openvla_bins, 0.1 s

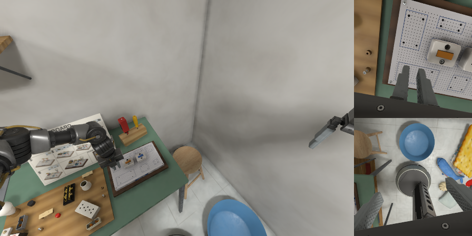R 404 93 323, 0 73 68, 76 45 -48, 110. L -339 274 758, 0 73 69, 86 -35 37, 14. Base. Head 1 43. Camera 834, 0 -73 -69

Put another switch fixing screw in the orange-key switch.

128 128 128 128 128 128 255 110 139 117 129 128 129 49 128 128 128 128 128
